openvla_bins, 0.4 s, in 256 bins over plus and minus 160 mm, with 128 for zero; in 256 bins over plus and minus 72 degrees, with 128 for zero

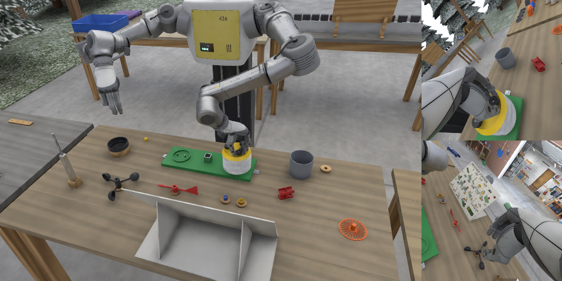R -335 -121 1094, 7 80 60, 19 57 -80, 33, tips 15 26 134, 25 75 135, 7 75 135, -11 44 71. L 107 40 1159, 7 80 60, -89 31 -32, 18, tips 16 -33 134, 26 -67 135, 6 -66 134, -11 -47 60. Base. Camera 847, -7 -80 -59

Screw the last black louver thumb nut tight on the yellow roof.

128 128 128 128 128 128 80 128 128 128 128 128 128 128 128 128 128 128 128 128 128 128 127 113 117 52 128 136 129 128 125 129 128 125 128 128 128 128 128 128 128
